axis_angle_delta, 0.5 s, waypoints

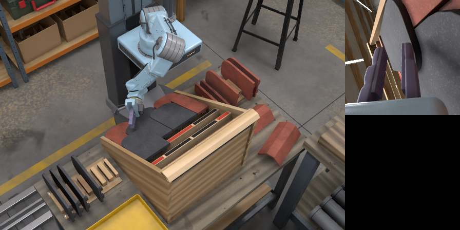R 396 -391 154, 72 -69 -10, 3 18 -98, 20. Base. Camera 1322 -985 1723, -44 39 -81, 64 76 2

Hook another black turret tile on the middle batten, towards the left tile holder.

position: -7.3 -8.4 -0.9; rotation: 0.97 -0.19 0.17 34.6
base: 0.0 0.0 0.0
